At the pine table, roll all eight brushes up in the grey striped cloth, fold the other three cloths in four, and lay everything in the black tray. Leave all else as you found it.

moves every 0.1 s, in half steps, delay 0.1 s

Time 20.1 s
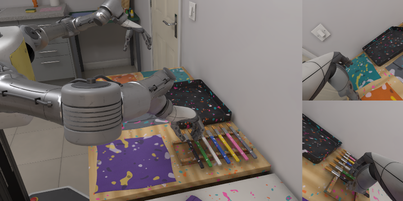C530 R525639432517599503596483520023t515532634i525570635m507570635r489571632e468559347 L476604570500600500403500478104t509510633i525388635m507387635r489387631e380584610

R503520494
R502516496
R500510497
hold
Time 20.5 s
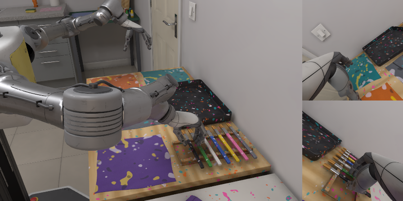C530 R526643430517598503596482520023t515532634i525570635m507570635r489571632e469561347 L476604570500600500403500478104t509510633i525388635m507387635r489387631e380584610

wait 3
R497498500
hold
R499498501
hold
hold
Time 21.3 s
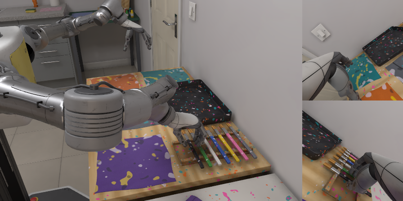C530 R526644430517598503596482520023t515532634i525570635m507570635r489571632e469562347 L476604570500600500403500478104t509510633i525388635m507387635r489387631e380584610

hold
R497500497
R496504498
R496508498
R496510498
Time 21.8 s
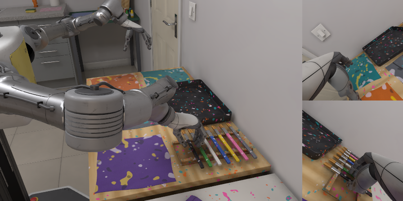C530 R526645431517598503596482520023t515532634i525570635m507570635r489571632e469562347 L476604570500600500403500478104t509510633i525388635m507387635r489387631e380584610

R497510497
R497510497
R496510498
R496510498
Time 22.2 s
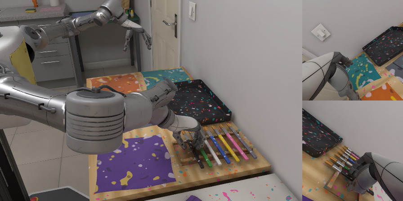C530 R526647430517598503596482520023t515532634i525570635m507570635r489571632e469563347 L476604570500600500403500478104t509510633i525388635m507387635r489387631e380584610

R497508497
R499504499
hold
Rm499499500
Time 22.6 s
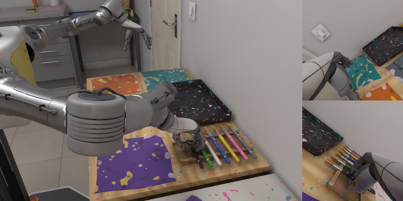C530 R525649430517598503596482520022t515532634i525570635m507570635r489571632e469564347 L476604570500600500403500478104t509510633i525388635m507387635r489387631e380584610

hold
Rt500503500i500497500m500497500r500497500
R501498499501502501500i500498500m500499500
R504498499t501507498i500496499m500498499r500494500
R506498500t500501500i500498500m500498500r500497500
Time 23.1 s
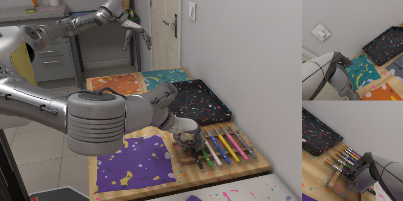C530 R526649430517599504597483519018t516534634i525568635m506568635r489568632e469564348 L476604570500600500403500478104t509510633i525388635m507387635r489387631e380584610

Rt500500501m500499500r500497500
R500498500t500501500i500499500
Rt500507498i500496499m500499499r500497500
Rt501511497i499494498m500497499r500497500
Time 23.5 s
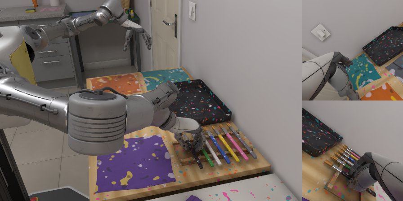C530 R527649430517599504597483519014t516536634i525566635m506567635r489564632e470565348 L476604570500600500403500478104t509510633i525388635m507387635r489387631e380584610

Rt499497501i500500501m500500501
Ri500502501m500497501
Rm500497501
Rm500495500
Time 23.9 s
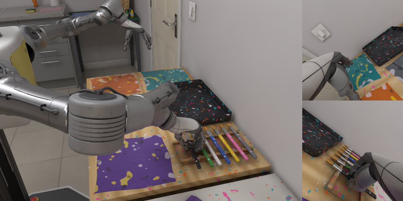C530 R527649430517599504597483519013t516535634i525566636m506564635r489562632e470565348 L476604570500600500403500478104t509510633i525388635m507387635r489387631e380584610

Rm500495500
Rm500495500
Rt500502500i500498500m500499500r500499499
R499494499t501507498i500496499m500499499r500498499
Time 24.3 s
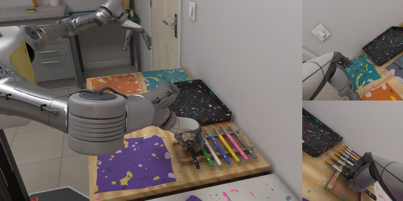C530 R527649430517599504597483519013t516534635i525566636m506560636r489562632e470565348 L476604570500600500403500478104t509510633i525388635m507387635r489387631e380584610

R496488498t501512497i499494498m500498498
R494478500t501512497i499494498m500496498
R494472500t501510497m500495497
R494468500t501510497m500494497
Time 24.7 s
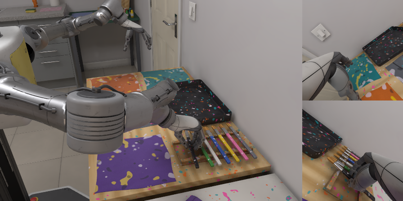C530 R526645430517599504597483519008t516538634i524563635m507561636r489560631e469562347 L476604570500600500403500478104t509510633i525388635m507387635r489387631e380584610

R493466498t500510497i500495498
R492470500t500510497
R490474501t500510497
R483480505t500510497i499496499
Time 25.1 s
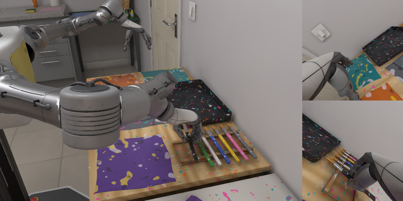C530 R525640430517598504597483519008t516537634i525562634m507560635r489560631e468560346 L476604570500600500403500478104t509510633i525388635m507387635r489387631e380584610

R476484512499500501500t500510497
R466486522t500510497
R454488533500498503500t500510497
R445490541500498506500t500510497e518492527
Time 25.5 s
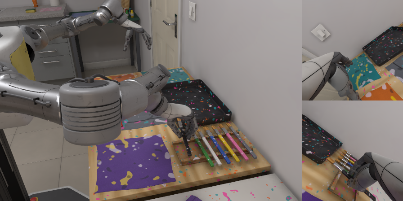C530 R519636434516599503597483520008t516537634i524563635m507560635r489560631e468558347 L476604570500600500403500478104t509510633i525388635m507387635r489387631e380584610

R438488548t500510497
R431490555498498504500t500510497
R428492558498498504500t500510497
R428492561497500506500t500510497
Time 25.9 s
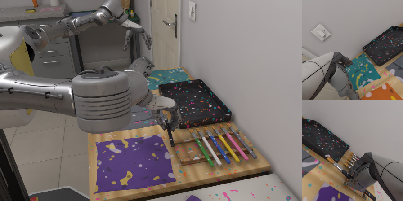C530 R506635444513599503597487521008t516537634i524563635m507560635r489560631e472557354 L476604570500600500403500478104t509510633i525388635m507387635r489387631e380584610

R429492562498500507500t500510497
R434496561500498506500t500510497
R438498557498498504500t500510497
R444498557498498504500t500510497
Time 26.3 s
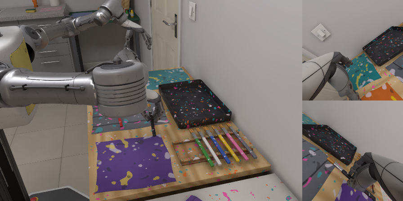C530 R491634457509600502597490522008t516537634i524563635m507560635r489560631e479558367 L476604570500600500403500478104t509510633i525388635m507387635r489387631e381584610

R444500560500498506500t500510497
R443504565500500506500t500510497
R442508569498500504500t500510497
R442510572498498504500t500510497
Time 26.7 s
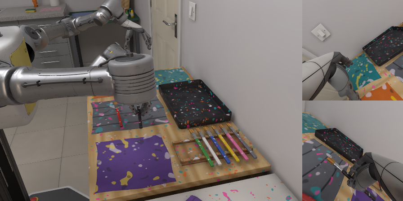C530 R479634470506600501597494522008t516537634i524563635m507560635r489560631e484561385 L476604570500600500403500478104t509510633i525388635m507387635r489387631e380584610

R442512572500498506500t500510497
R445512570500500506500t500510497
R449514565500500506500t499510497
R456514558t499510497
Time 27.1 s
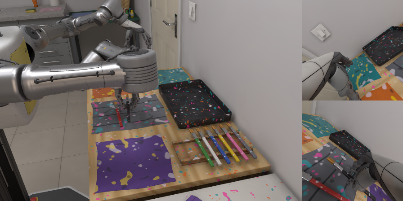C530 R467637486502600500597498523008t516537634i524563635m507560635r489560631e486565406 L476604570500600500403500478104t509510633i525388635m507387635r489387631e381584610

R462516550500498503500t499510497
R471516539t499510497
R480516525t499510497
R488516514501500501500t499510497
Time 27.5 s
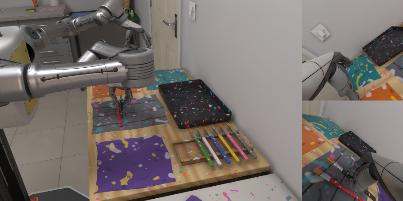C530 R460641496500600499597500523008t516537634i524563635m507560635r489560631e484569421 L476604570500600500403500478104t509510633i525388635m507387635r489387631e381584610

R493518507t499510497i500496499
R494522503t499510497
R496522501t499510497
R496518501t499510497
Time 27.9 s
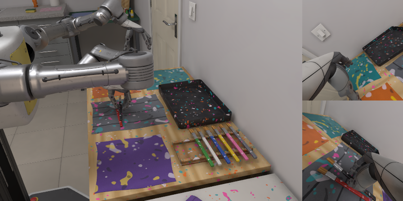C530 R458645498500600500597500523008t516537634i525563635m507560635r489560631e483572424 L476604570500600500403500478104t509510633i525388635m507387635r489387631e381584610

R497512500t499510497
Rt499510497
R499500499t499510497
Rt499510497
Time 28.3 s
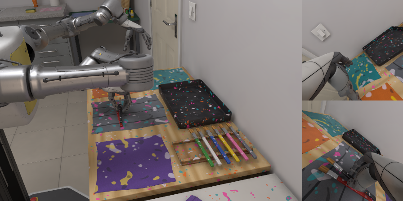C530 R458648498500600500597500523008t516537634i525563635m507560635r489560631e483574425 L476604570500600500403500478104t509510633i525388635m507387635r489387631e381584610

Rt499510497
Rt499510497
R500498497500498500500t499510497
R500500497500494500500t499510497
R502502496500490500500t499510497
R503502494501488499500t499510497
R503500497501488499500t499510497
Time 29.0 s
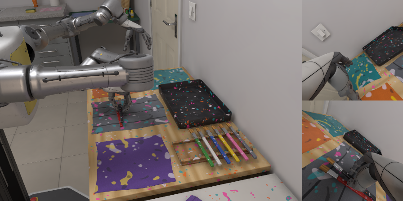C530 R458648498500600500596500527008t516537634i525563635m507560635r489560631e483574424 L476604570500600500403500478104t509510633i525388635m507387635r489387631e381584610

R502500496500492500500t499510497
R500500497500496500500t499510497
Rt499510497
R499498499t499510497
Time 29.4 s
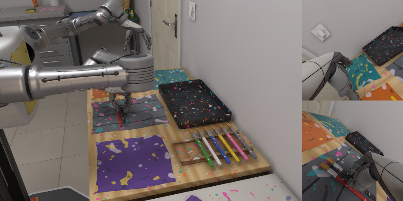C530 R459649498500600500594500533008t516537634i525563635m507560635r489560631e484573422 L476604570500600500403500478104t509510633i525388635m507387635r489387631e381584610

Rt499510497
Rt499508498i500497499m499496499
R499496499t500503500i500499500m500499500
Rt500499500i500501500m500501500
R499496499r500501500
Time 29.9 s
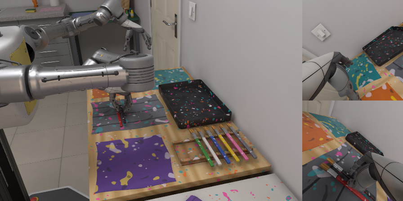C530 R459648498500600500594500533009t516537635i525563635m507561636r489560631e484573422 L476604570500600500403500478104t509510633i525388635m507387635r489387631e381584610

Ri500501500r500502500
Rt500499500i500501500m500501500
Rt500497500i500503500m500503500r500504500
Rt499494500i500506500m500508500r500508500
